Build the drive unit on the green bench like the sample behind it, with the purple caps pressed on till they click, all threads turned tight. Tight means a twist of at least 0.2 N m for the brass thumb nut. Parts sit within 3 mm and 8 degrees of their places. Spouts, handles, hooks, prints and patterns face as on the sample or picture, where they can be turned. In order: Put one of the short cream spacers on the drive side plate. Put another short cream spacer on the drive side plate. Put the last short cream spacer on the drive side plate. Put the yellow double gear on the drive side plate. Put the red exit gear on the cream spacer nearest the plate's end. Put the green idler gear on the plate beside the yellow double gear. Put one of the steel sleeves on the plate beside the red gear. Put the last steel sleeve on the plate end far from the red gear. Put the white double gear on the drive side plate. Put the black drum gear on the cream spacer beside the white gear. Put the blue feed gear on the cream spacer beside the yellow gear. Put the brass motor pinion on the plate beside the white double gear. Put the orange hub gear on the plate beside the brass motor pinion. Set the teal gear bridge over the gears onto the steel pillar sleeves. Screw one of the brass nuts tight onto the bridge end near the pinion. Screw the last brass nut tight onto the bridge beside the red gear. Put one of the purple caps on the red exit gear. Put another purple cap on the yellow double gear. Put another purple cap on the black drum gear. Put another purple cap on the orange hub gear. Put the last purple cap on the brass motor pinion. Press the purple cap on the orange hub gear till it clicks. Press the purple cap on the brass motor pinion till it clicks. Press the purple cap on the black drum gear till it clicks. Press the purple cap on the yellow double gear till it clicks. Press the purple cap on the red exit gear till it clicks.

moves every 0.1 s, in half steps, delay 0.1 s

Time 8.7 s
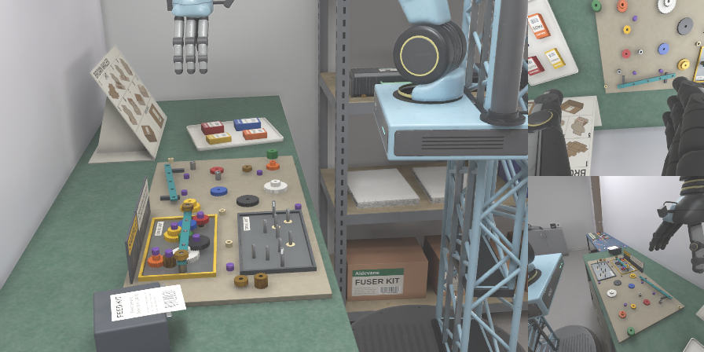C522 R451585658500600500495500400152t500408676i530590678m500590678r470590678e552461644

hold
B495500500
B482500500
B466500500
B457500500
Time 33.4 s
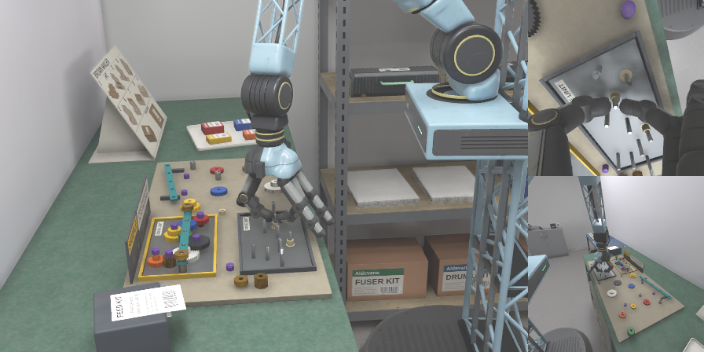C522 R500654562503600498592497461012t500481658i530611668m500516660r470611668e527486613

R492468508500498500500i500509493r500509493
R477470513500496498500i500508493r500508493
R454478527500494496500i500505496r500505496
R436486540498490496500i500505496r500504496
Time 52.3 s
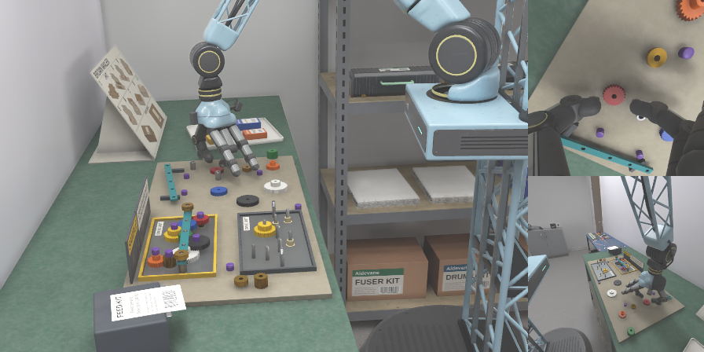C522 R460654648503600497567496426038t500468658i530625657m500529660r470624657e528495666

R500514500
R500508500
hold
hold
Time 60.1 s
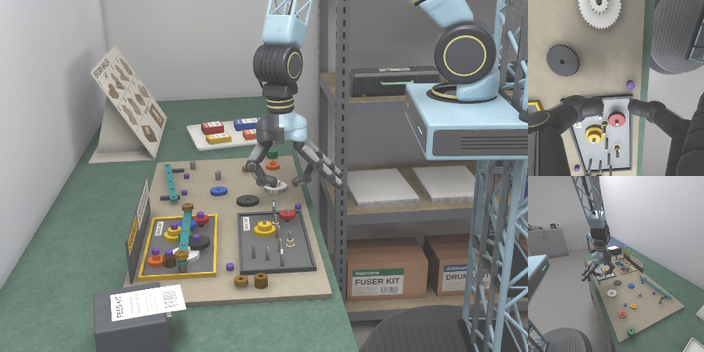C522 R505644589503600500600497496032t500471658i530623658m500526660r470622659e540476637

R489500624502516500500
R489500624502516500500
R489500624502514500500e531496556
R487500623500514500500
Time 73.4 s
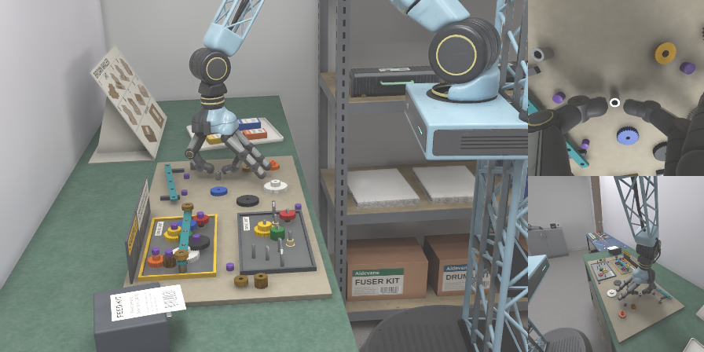C522 R462655635501600500598499478020t500477657i530623659m500520660r470624657e527496666

Rt500505500m500495500
hold
Rt500504500m500495500
Rt500503500m500495500
Rt500503500m500495500
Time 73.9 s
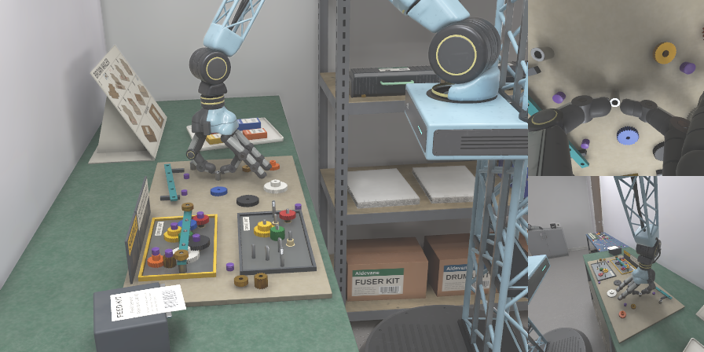C522 R462654635501600500598499478010t500482658i530623659m500515660r470624657e527496666

Rt500503500m500495500
Rt500500499m500499499
R500500500t500501499i500499501m500497498r500495504
R500494500i500496503r500493506
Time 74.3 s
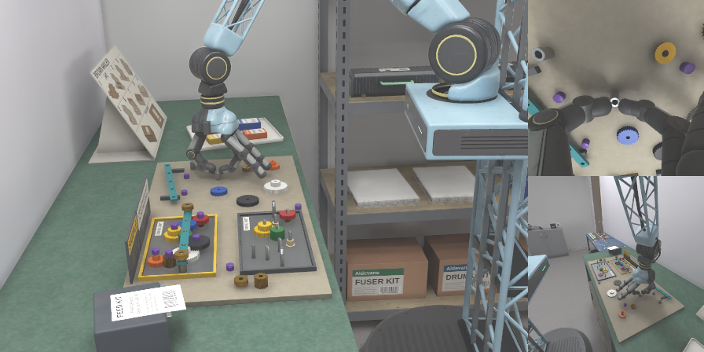C522 R462654635501600500598499478008t500482658i530623659m500513660r470624657e527496666

R502486498t500503499i500495504m500496499r500492506
R509476488500498500500i500496503r500493505
R515468475500494500500i500494504r500493505
R531460450500486500500i500494504m500496498
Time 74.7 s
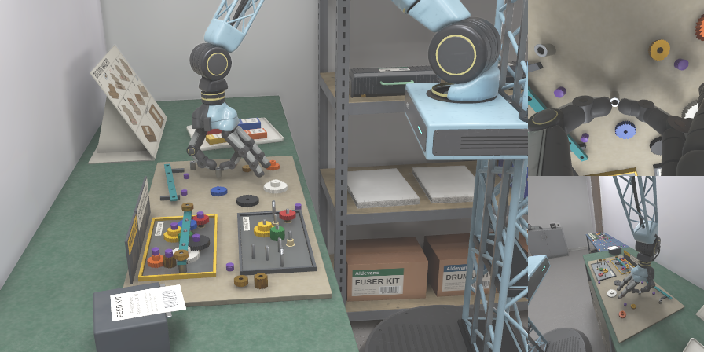C522 R463651634501600500598499479007t500482658i530618663m500513661r470615664e529494666

R544456424500478500500i500494504r500496503
R560458403500472498500i500495503r500497502
R566462392500468498500
R569470388500466500500
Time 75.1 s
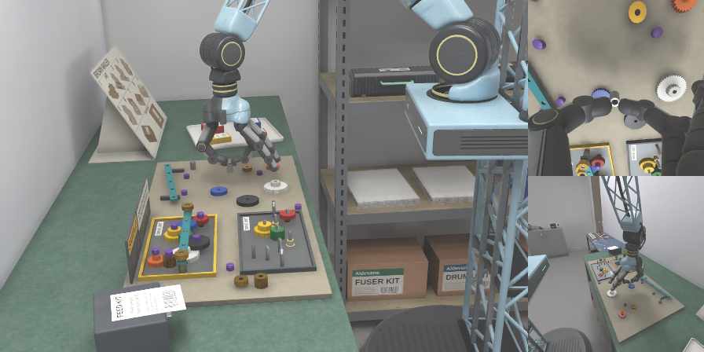C522 R473642617501600500600499496007t500482658i530610668m500513661r470610668e534486659

R569478386498466500500
R571488386498468498500
R568496390498468498500
R562504397500470498500
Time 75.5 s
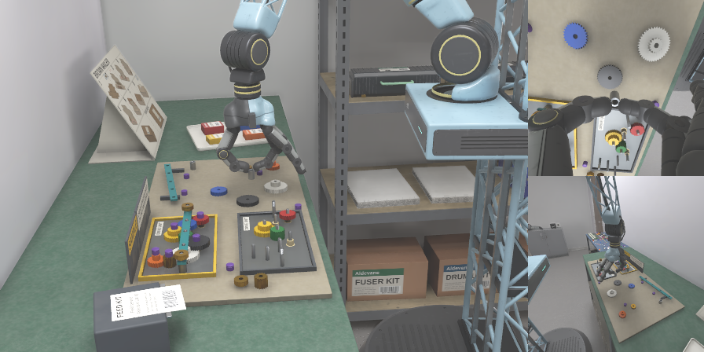C522 R488638593501600501598499520007t500482658i530609668m500513661r470610668e537480648

R553506413500474498500
R540506438498482498500
R524506463498490500500
R511504483498496500500
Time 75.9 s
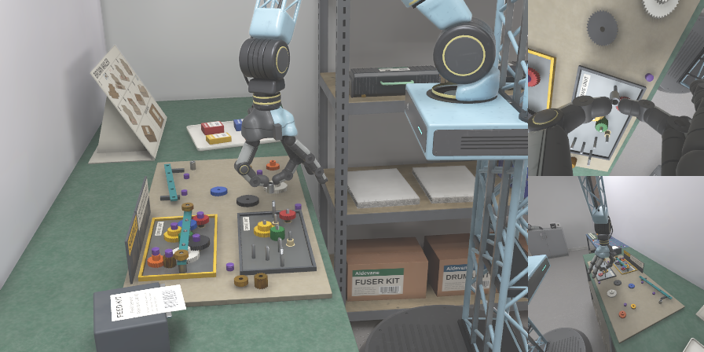C522 R498639577502600501593498536007t500482658i530609668m500513661r470610668e535480637

hold
hold
hold
R500508500
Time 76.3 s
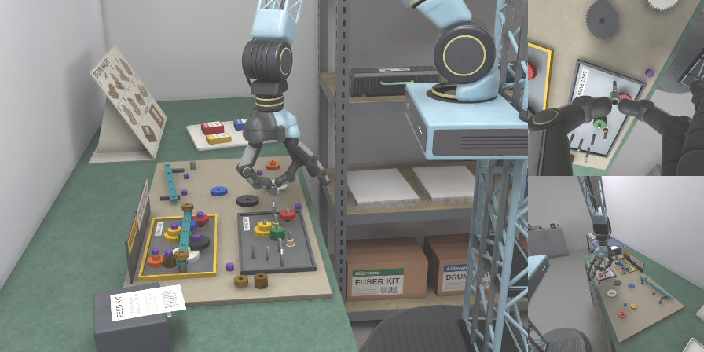C522 R499640575502600501593498537007t500482658i530609668m500513661r470610668e534480636

R502514500
R502516500
R502512500500498500500
R500510500
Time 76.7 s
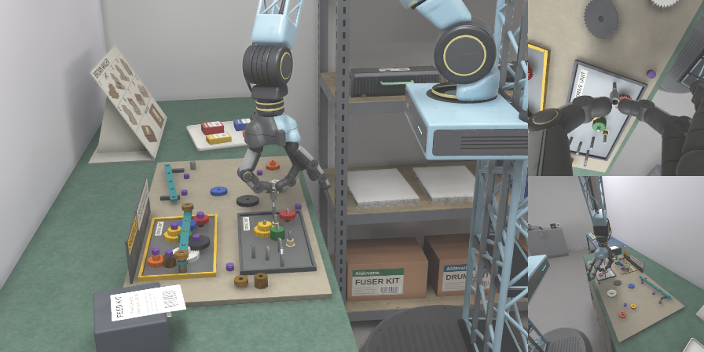C522 R499643575502600500593498537007t500482658i530609668m500513661r470610668e533481636

R500510500
R500508500
R500508500
R500512500
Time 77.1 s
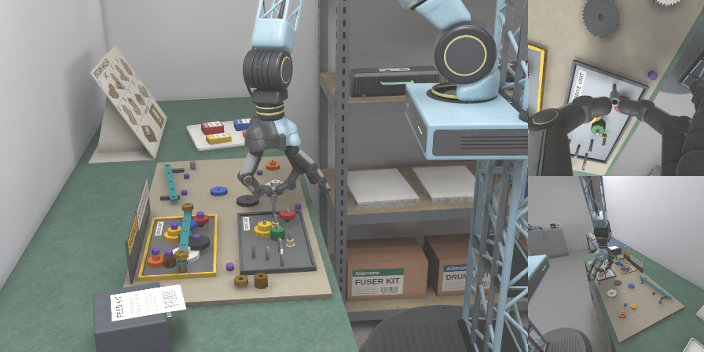C522 R499645575502600500592498538007t500482658i530609668m500513661r470610668e531483635

R500520500
R500526500
R500528500
R502526500
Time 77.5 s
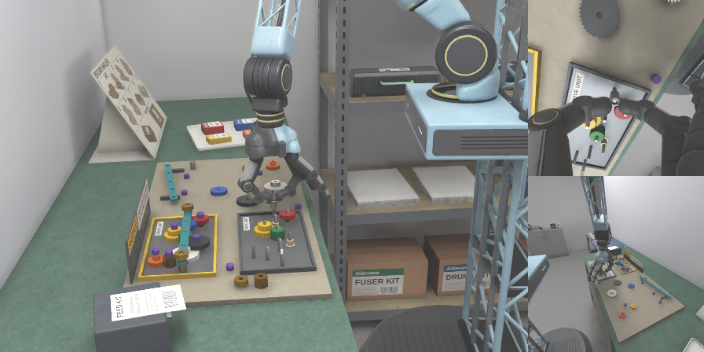C522 R499649575502600500592498538007t500482658i530609668m500513661r470610668e528485633

R502522500
R502514500
R500510500
hold
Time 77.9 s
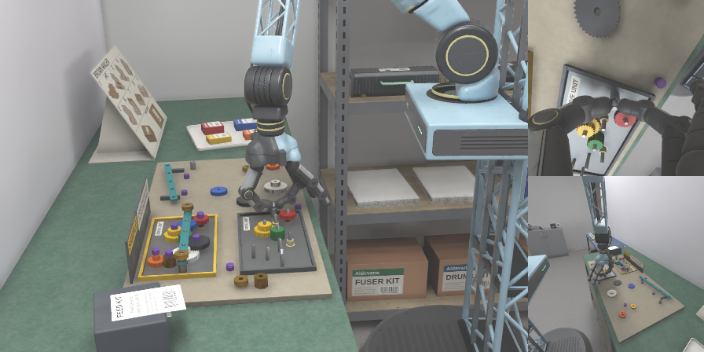C522 R499653575502600500592498538007t500482658i530609668m500513661r470610668e525487631

hold
hold
R500498500t500501499m500498499
Rt500500499m500499500
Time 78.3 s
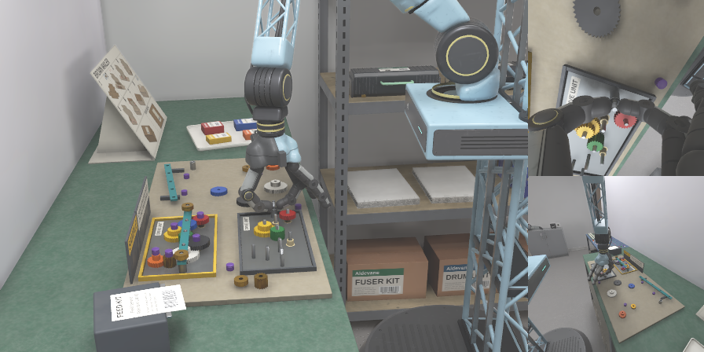C522 R499654575502600500592498538007t500482658i530609668m500513660r470610668e525487631

R500496500t500499500m500501500
Rt500499500
R500494500t500498500m500502500
R500492502t500496500i500507495m500506500r500507495
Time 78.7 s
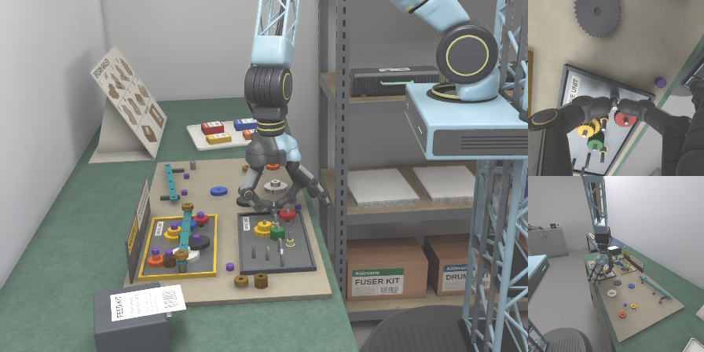C522 R499653575502600500592498538009t500481658i530609668m500513661r470610668e525487631

R493484512500504500500t500494500i500510493m500507500r500511492
R482478527500508500500t500497500i500512491r500511492
R465480550500514500500r500508494
R450486571500520500500i500506496r500505496
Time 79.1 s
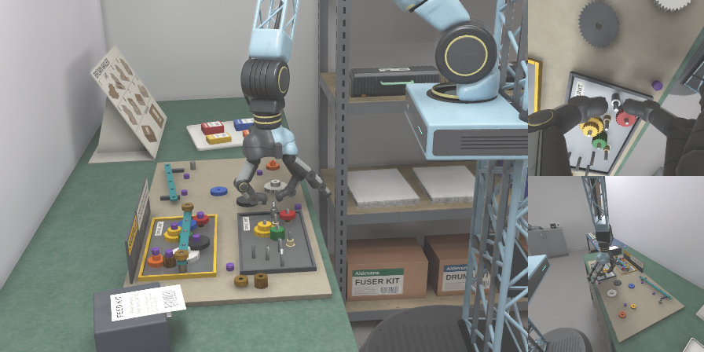C522 R497649579502600501594498534020t500477658i530620661m500520661r470620661e528485634

R435492590500526500500
R428498602500528500500i500502499r500502498
R424500608500530500500
R424502608500530500500
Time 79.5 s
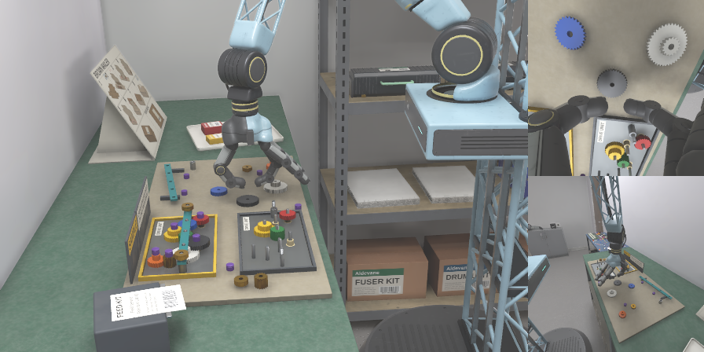C522 R483648598502600500599498516020t500477658i530625657m500521661r470624657e530486647

R424500608502530500500
R424500608502530502500i500501499
R426500608502530502500
R426500608500530502500
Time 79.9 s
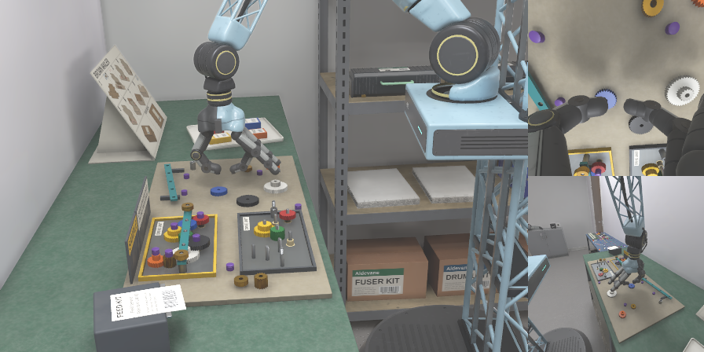C522 R467648621502600500600498494020t500477658i530624658m500521661r470625657e529491660

R426502608500530500500
R424502606502530500500
R432504596502528502500
R441506583502524502500
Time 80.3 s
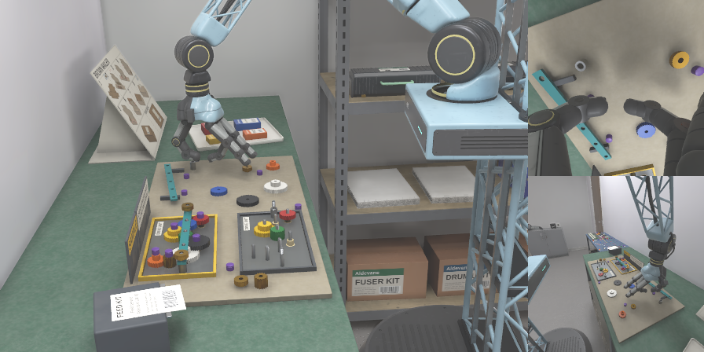C522 R451648644502600499596497472020t500477658i530623658m500521661r470625657e528498670

R460506560502516502500
R474506535502510502500
R489504513
R498502504500502500500
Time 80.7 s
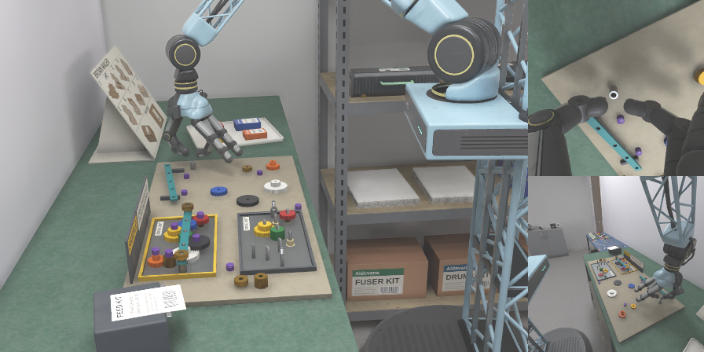C522 R443649655502600499592498461020t500477658i530623658m500521661r470625657e526503675

R500500500500500500500
hold
hold
hold
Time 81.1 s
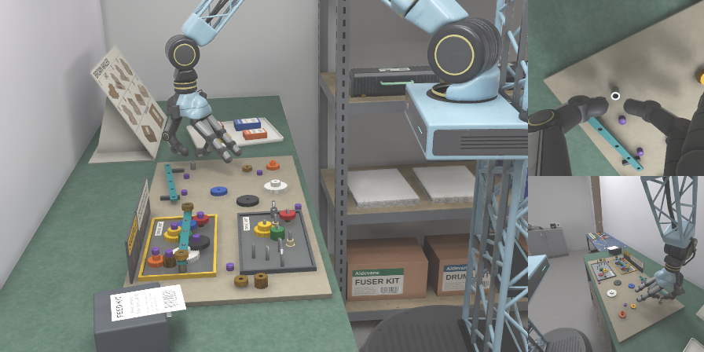C522 R443649655502600499592498461020t500477658i530623658m500521661r470625657e526504675

R502506500
R502510498
R502516498
R500518500
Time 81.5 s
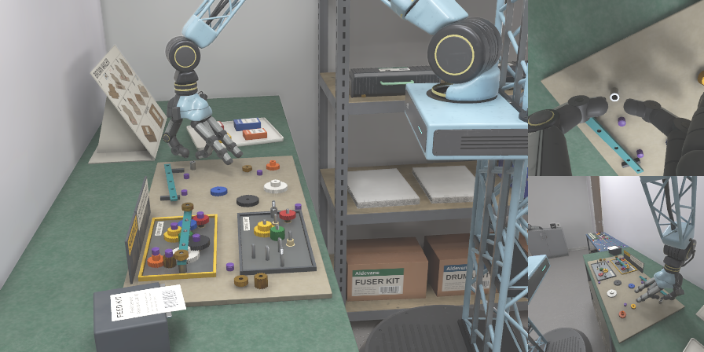C522 R443651655502600499592498461020t500477658i530623658m500521661r470625657e525504675

R500516500
R500512500
R500506500
R500504500
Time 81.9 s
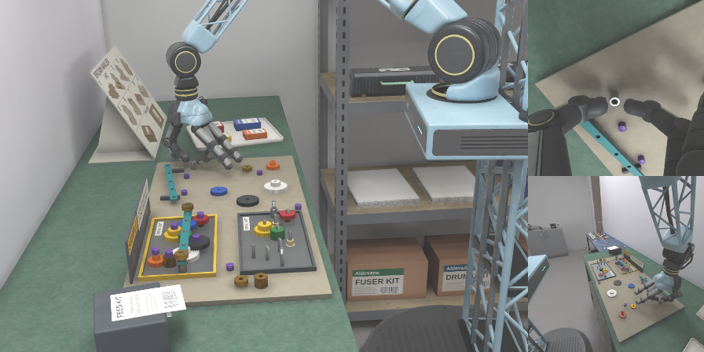C522 R443654655502600499592498461020t500477658i530623658m500521661r470625657e524506675

hold
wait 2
Rt500504500m500496500
Rt500505500m500494500
Rt500505500
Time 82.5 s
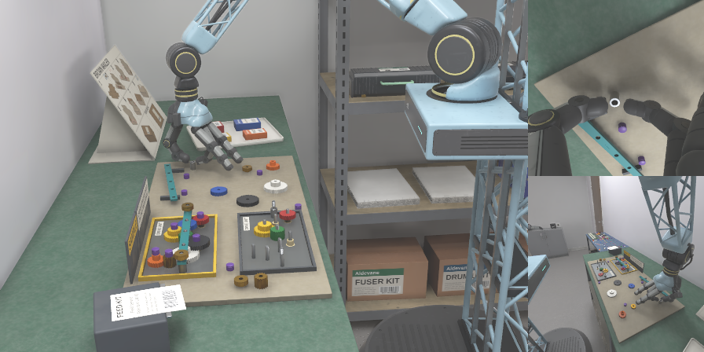C522 R443654655502600499592498461019t500478658i530623658m500520661r470625657e523506675

Rt500504500m500494500
Rt500504500m500494500
Rt500499500m500494500
Rt500500499i500501499m500497498r500499501
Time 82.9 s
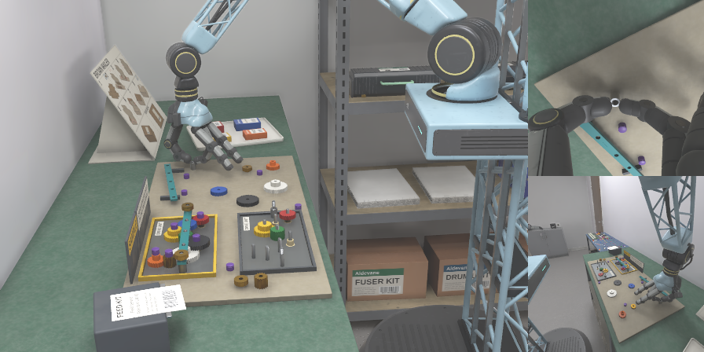C522 R443654655501600499592498461008t500482659i530623658m500514661r470625657e523506675

Rt500501498i500498502m500497497r500495505
R500498500t500504498i500496504m500496497r500493506
R500492500i500495504r500493506
R502480494r500495504
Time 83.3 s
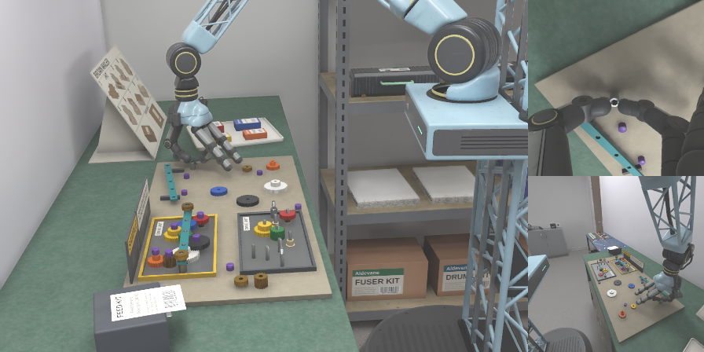C522 R443654655502600499592498461008t500482658i530621660m500512660r470621660e524506675

R509470482500498500500i500496503r500494504
R518462461500496500500i500496503
R528458435500494500500i500495503r500496503
R539456412500492500500r500496503
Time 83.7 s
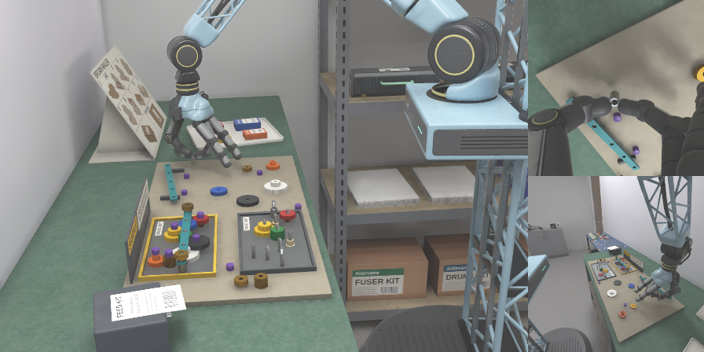C522 R445649651501600499593498463007t500482658i530616665m500513660r470613666e526502673

R546458394500490500500i500496502
R551466385500490498500
R553476385500490498500i500498502
R553484385498488498500
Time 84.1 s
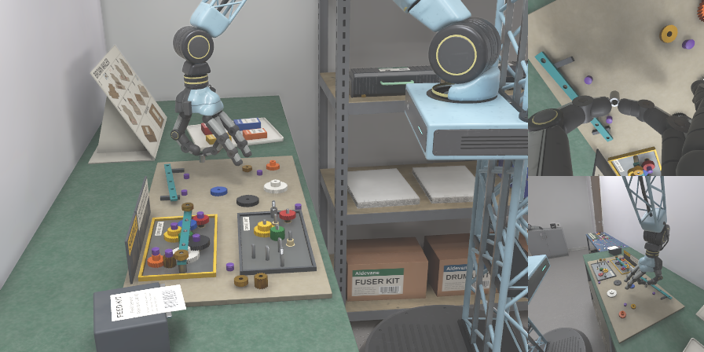C522 R454640630501600500595499469007t500482658i530610668m500513660r470610669e530491663

R553492385498488498500
R551498385500490498500
R551500383500490500500
R551500383498488500500
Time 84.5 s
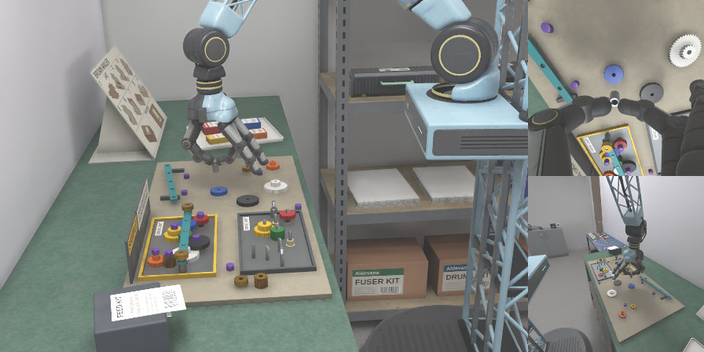C522 R465638606502600500597498476007t500482658i530610669m500513660r470610669e531486650

R553500387498488500500
R551498387500490500500
R553498385500490498500
R553500385498490498500
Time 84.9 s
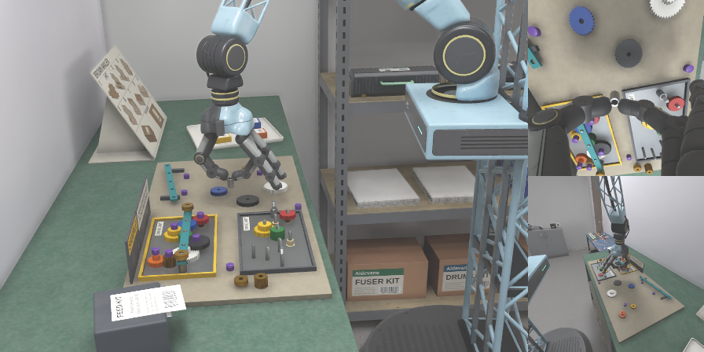C522 R476638581501600500599499484007t500482658i530609669m500513660r470609669e530484636

R551500387498488500500
R551500385498488500500
R553500383500490500500
R553500385500490500500
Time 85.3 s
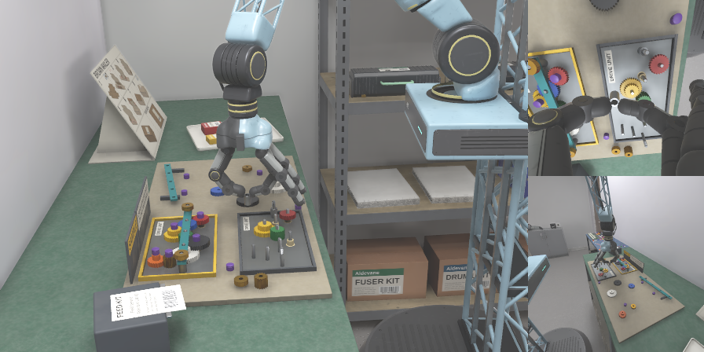C522 R487638556501600500600499492007t500482658i530609669m500513660r470609669e528484622

R551498385500488500500
R548500393498490500500
R544504404498490498500
R534506426
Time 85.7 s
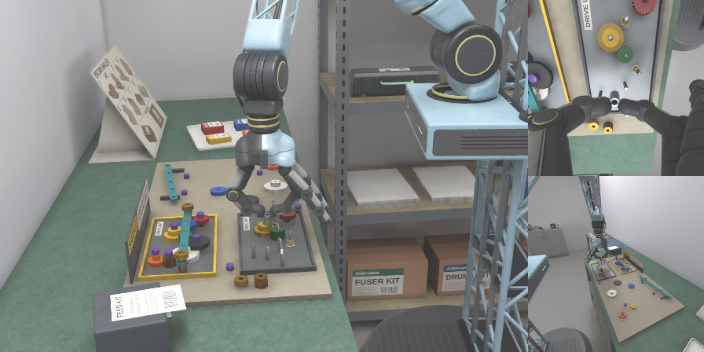C522 R498638532501600501600499500007t500482658i530609669m500513660r470609669e527487607

R523506451500496500500
R511506475
R505502490498498500500
hold
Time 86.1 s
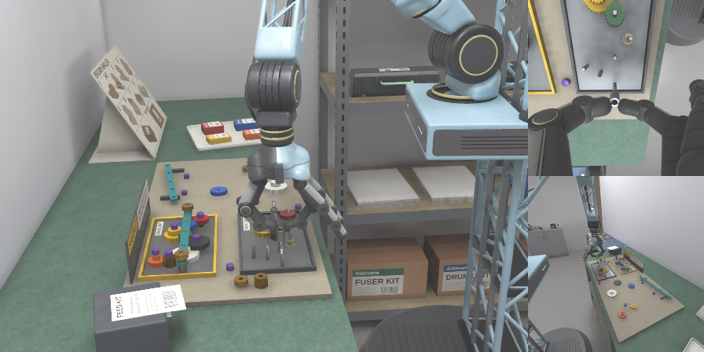C522 R503640520502600501600498503007t500482658i530609669m500513660r470609669e526489598

hold
hold
R500508500
R500514498
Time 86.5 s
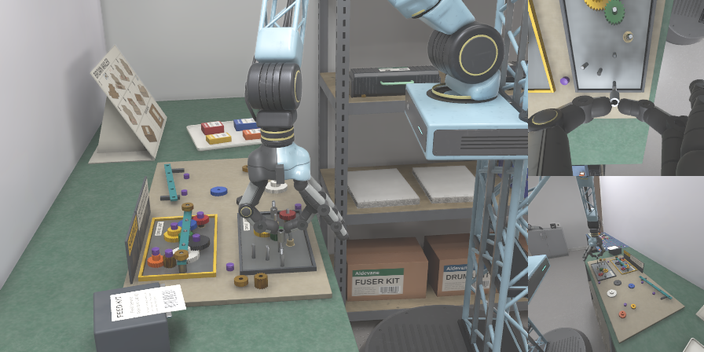C522 R504640520502600500600498504007t500482658i530609669m500513660r470609669e526489599

R500516498
R500512498
R502510500
R500510500
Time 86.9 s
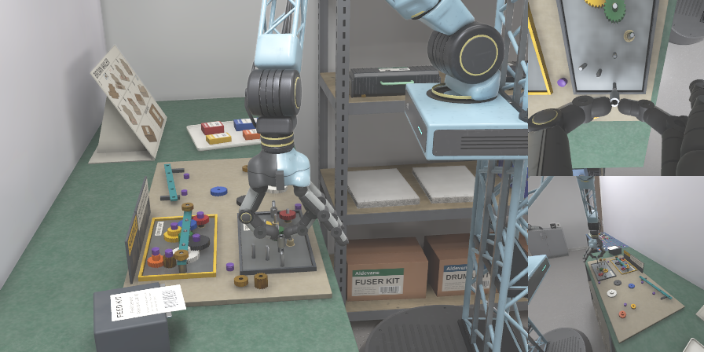C522 R504643520502600500600498504007t500482658i530609669m500513660r470609669e525491597

R500508500
R500508500
R502512502
R500520502
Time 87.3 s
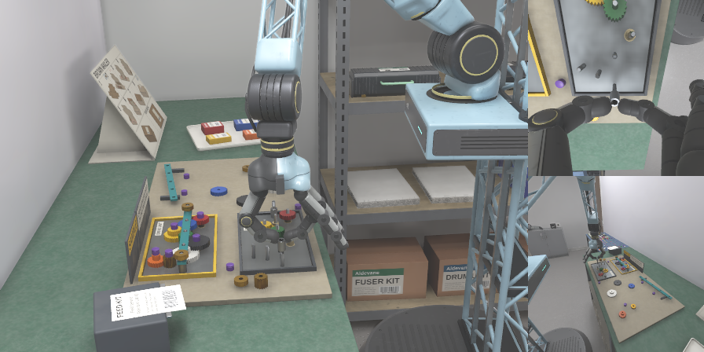C522 R504645520502600500600498504007t500482658i530609669m500513660r470609669e524492596

R500526500
R500528500
R500524500
R502522500
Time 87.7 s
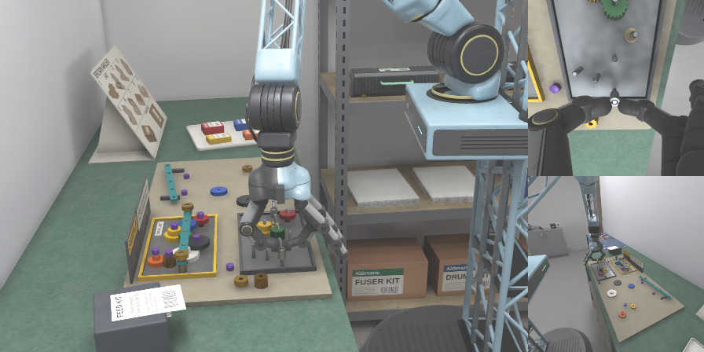C522 R503650520502600500600498504007t500482658i530609669m500513661r470609669e522495594

R500516500
R500510500
hold
hold
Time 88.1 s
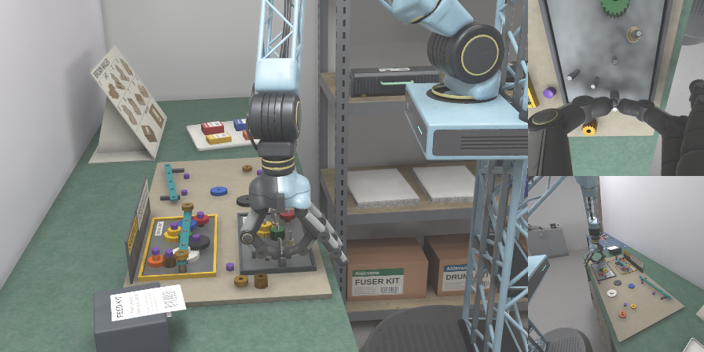C522 R503653520502600500600498504007t500482658i530609669m500513660r470609669e521497593

Rt500502498m500497499
R500498500t500501500m500499500
R500496500t500499500m500501500
R500496500
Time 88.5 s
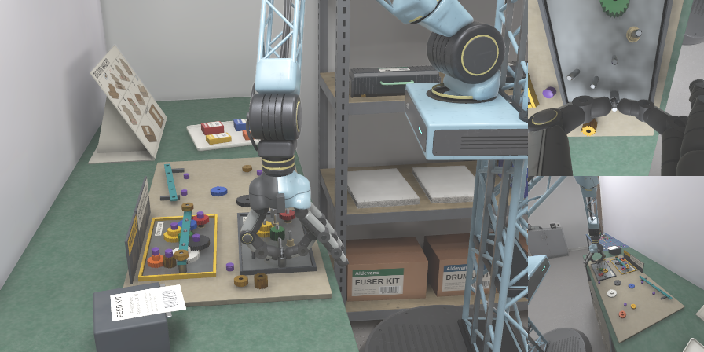C522 R504653520502600500600498504008t500482658i530609669m500513661r470609669e521497593

R500494500t500498500m500502500
R500490502t500496500i500507495m500505500r500507495
R499482514t500493500i500511492m500508500r500511492
R500474532t500493500i500512491m500509500r500512491
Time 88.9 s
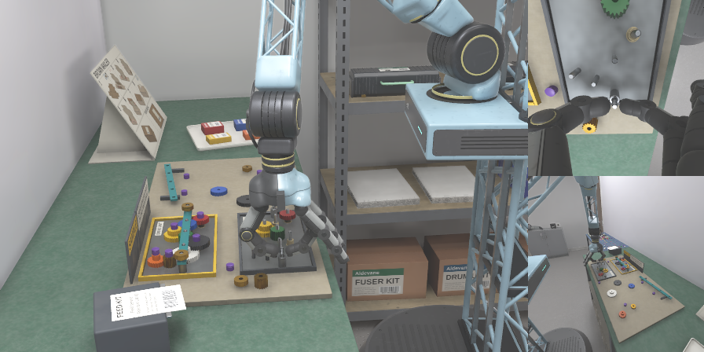C522 R504652520502600500600498504013t500479658i530613667m500516661r470613667e521496593

R499468560500502500500i500508493r500508493
R497470588t500498500i500505496r500505496
R494478612500502500500i500503497r500503497
R493486626500504500500i500505496
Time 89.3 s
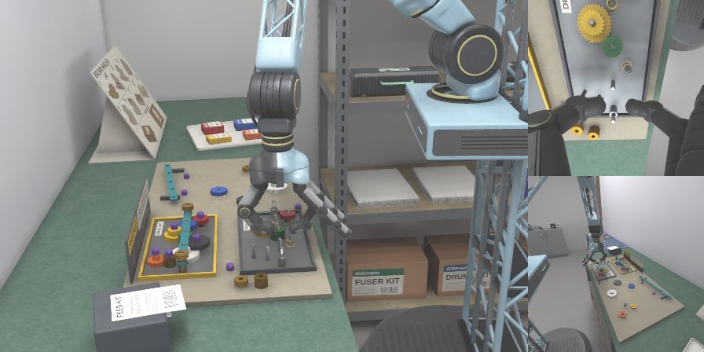C522 R503646534501600500600499503026t500474658i530621661m500523661r470621661e525489603

R495494630r500504496e530466574
R496498632502504498500i500503497r500504496
R496500632502504498500
R494500632500504500500m500500499r500503497
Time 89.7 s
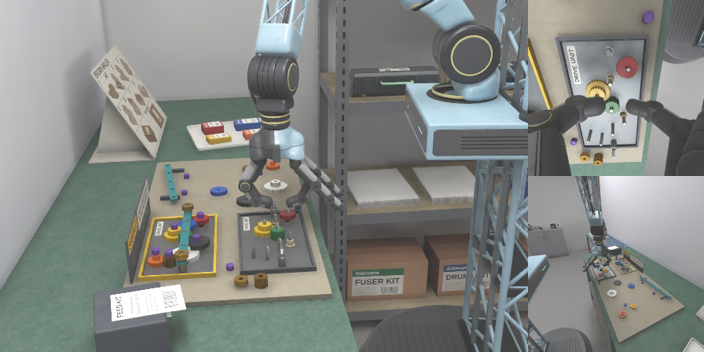C522 R502644562502600500600498500027t500474658i530624657m500524661r470621660e531482619

R494500632500504500500
R494500630
R495504630502504500500r500503497
R495510628
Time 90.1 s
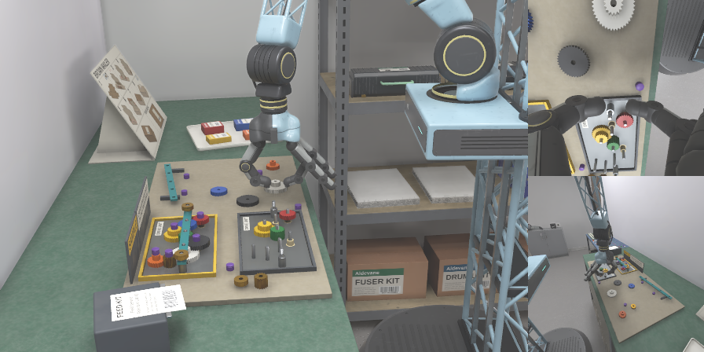C522 R501645590502600499600498498027t500474658i530625657m500524660r470620661e537478636

R495516618502504500500
R496520602r500503497
R496520572
R497516544500502500500r500503497
